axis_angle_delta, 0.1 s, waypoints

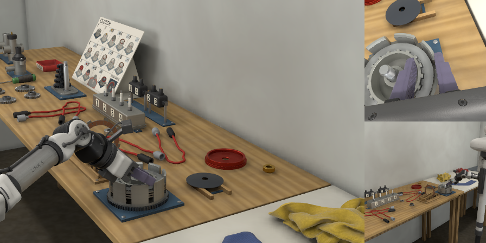R 747 -27 84, 76 23 -61, 29 -96 0, 27. Base. Camera 541 -1226 648, 22 92 -33, 97 -23 1

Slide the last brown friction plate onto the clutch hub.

position: -0.2 0.0 0.6; rotation: 0.63 0.18 0.76 0.3
base: 0.0 -0.1 0.0
